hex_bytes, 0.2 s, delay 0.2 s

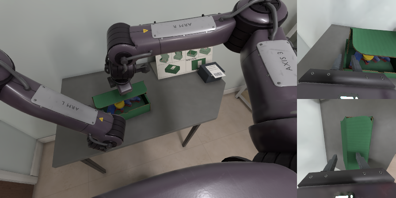R -123 424 392, -23 86 45, 39 50 -77, 60. L -232 529 312, -38 53 76, 90 3 43, 30. Base. Head -17 53. Camera 649, 0 80 60, 100 0 0

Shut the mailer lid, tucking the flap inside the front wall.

7FC7FF80180080080073F87C65A8037AF6838265CB800800800800800
